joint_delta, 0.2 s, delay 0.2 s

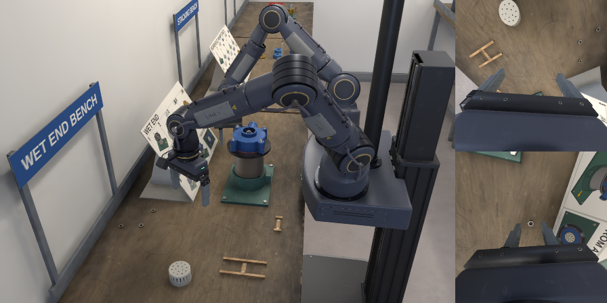R joints -3 47 -13 99 -15 34 81, 479 -228 35, -1 4 -100, 96 27 0, 42. L joints 28 29 25 94 -37 63 -110, 479 314 182, 0 0 -100, 84 -54 0, 110. Torso joints 528. Base. Camera 181 1218 888, 18 -84 -52, -98 -19 -3

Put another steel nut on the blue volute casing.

R486504498505455495516500 L500498500501500500500500 B500500500
